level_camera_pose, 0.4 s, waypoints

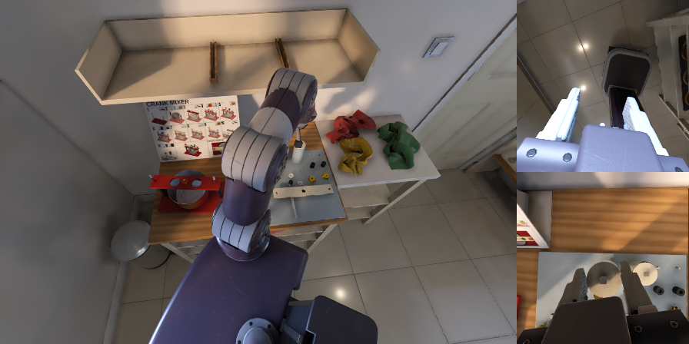R 118 673 626, -14 88 45, 95 0 30, 46. L -393 607 -171, 0 100 0, 40 0 92, 60. Base. Head -67 58. Camera 899, 0 85 53, 100 0 0
R530668407486588545595500530046 L402652207500600500540500592060 B500500500 E500500

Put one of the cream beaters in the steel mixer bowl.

R522661403486588544595500531036 L402651207 E501500
